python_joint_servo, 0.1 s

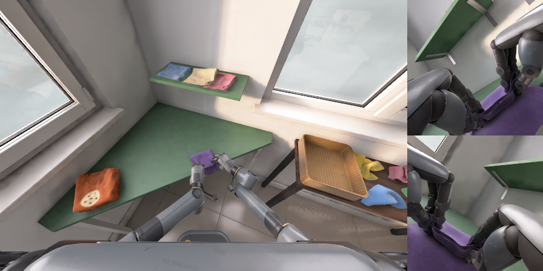R joints -1 19 -34 71 -26 24 44, 518 -60 805, 44 51 -74, 61 44 66, 0, tips 16 37 123, 24 49 124, 6 49 125, -13 48 121. L joints -3 16 -51 93 102 50 -81, 482 16 806, 68 -3 -73, -73 -5 -68, 0, tips 14 -38 124, 24 -49 125, 6 -51 126, -13 -47 121. Torso joints 772. Base. Head 0 50. Camera 127 0 1521, 64 0 -77, 0 -100 0
right.servo_j([-0.024, 0.340, -0.595, 1.243, -0.448, 0.425, 0.774])
right.gripper.move(0.000)
right.move_thumb(0.016, 0.037, 0.123)
right.move_index(0.024, 0.049, 0.124)
right.move_middle(0.006, 0.049, 0.125)
right.move_ring(-0.013, 0.048, 0.121)
left.servo_j([-0.057, 0.273, -0.895, 1.631, 1.776, 0.865, -1.421])
left.gripper.move(0.000)
left.move_thumb(0.014, -0.038, 0.124)
left.move_index(0.024, -0.049, 0.125)
left.move_middle(0.006, -0.051, 0.126)
left.move_ring(-0.013, -0.047, 0.121)
torso.move(0.772)
base.move(0.000, 0.000, 0.000)
head.move(0.001, 0.881)

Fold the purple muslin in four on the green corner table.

right.servo_j([-0.016, 0.328, -0.593, 1.212, -0.442, 0.440, 0.762])
right.move_thumb(0.021, 0.065, 0.111)
right.move_index(0.023, 0.032, 0.117)
right.move_middle(0.006, 0.040, 0.120)
left.servo_j([-0.051, 0.266, -0.895, 1.607, 1.773, 0.860, -1.399])
left.move_thumb(0.020, -0.070, 0.110)
left.move_index(0.022, -0.032, 0.116)
left.move_middle(0.006, -0.039, 0.120)
left.move_ring(-0.012, -0.047, 0.121)
